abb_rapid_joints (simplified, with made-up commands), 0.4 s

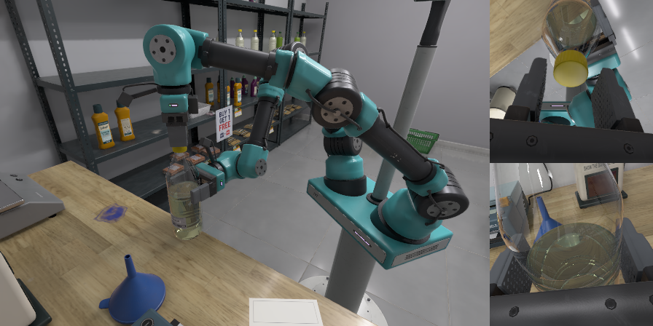R joints -24 45 107 -5 -52 -15, 741 41 153, 87 49 0, 49 -87 -1, 79. L joints -27 55 34 -18 100 -166, 741 41 299, 0 0 -100, -19 -98 0, 46. Camera 794 612 520, -32 -83 -46, -94 35 2
T_ROB_R: MoveAbsJ [-23.7,45.2,106.5,-4.8,-52.1,-15.0], v10, fine, tool0;
T_ROB_R: g_MoveTo 78.5;
T_ROB_L: MoveAbsJ [-26.9,54.9,33.8,-18.0,100.3,-165.6], v10, fine, tool0;
T_ROB_L: g_MoveTo 46.4;

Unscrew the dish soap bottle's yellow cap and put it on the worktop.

T_ROB_R: MoveAbsJ [-23.8,45.1,106.5,-4.8,-52.3,-15.0], v10, fine, tool0;
T_ROB_R: g_MoveTo 72.6;
T_ROB_L: MoveAbsJ [-26.5,53.4,39.8,-17.9,95.9,-164.6], v60, fine, tool0;
T_ROB_L: g_MoveTo 5.0;
